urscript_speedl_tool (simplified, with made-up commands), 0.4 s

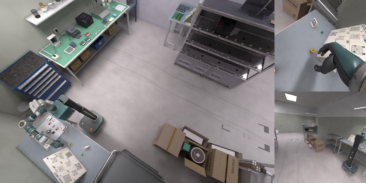R -985 1630 1, -1 100 0, 85 1 -53, 45, tips 15 17 124, 24 77 125, 6 76 125, -10 41 66, -21 40 59. Base. Camera 2585, 1 91 42, 100 -1 0

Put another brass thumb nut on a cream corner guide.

speedl(in_tool([0.047, 0.142, 0.056, -0.01, -0.01, -0.59]), a=5)
rq_move(136)
set_thumb([0.000, 0.000, 0.000])
set_index([0.000, 0.000, 0.000])
set_middle([0.000, 0.000, 0.000])
set_ring([0.000, 0.000, 0.000])
set_little([0.000, 0.000, 0.000])
set_base([0.000, 0.000, 0.000])
